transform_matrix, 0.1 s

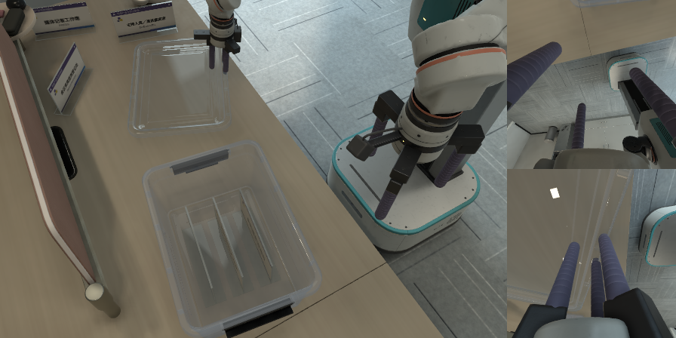R 617 -357 49, 9 -4 -100, -80 -60 -5, 37. L 636 359 392, 0 0 -100, 0 -100 0, 116. Camera 997 566 949, -26 -50 -83, -88 48 -1
right matrix: 0.598 -0.797 0.089 0.617 -0.797 -0.603 -0.037 -0.357 0.083 -0.049 -0.995 0.049; gripper: 0.037
left matrix: 1.000 0.000 -0.003 0.636 0.000 -1.000 0.000 0.359 -0.003 0.000 -1.000 0.392; gripper: 0.116

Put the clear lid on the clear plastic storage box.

right matrix: 0.599 -0.795 0.095 0.618 -0.796 -0.604 -0.041 -0.356 0.090 -0.051 -0.995 0.102; gripper: 0.027
left matrix: 1.000 0.000 -0.001 0.635 0.000 -1.000 -0.001 0.360 -0.001 0.001 -1.000 0.392
